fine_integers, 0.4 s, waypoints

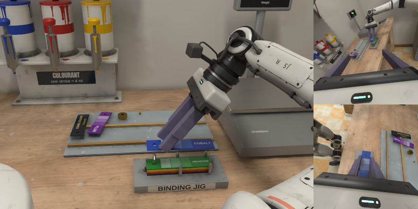R 464 -380 103, 14 57 -81, 97 -24 0, 35. L 362 15 279, 39 -84 -38, -91 -29 -30, 128. Camera -45 -192 458, 85 -28 -44, -31 -95 1
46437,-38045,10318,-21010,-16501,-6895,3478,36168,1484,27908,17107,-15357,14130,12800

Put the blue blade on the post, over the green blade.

46130,-37895,8907,-20851,-16597,-6759,2492,36167,1481,27912,17109,-15359,14134,12800
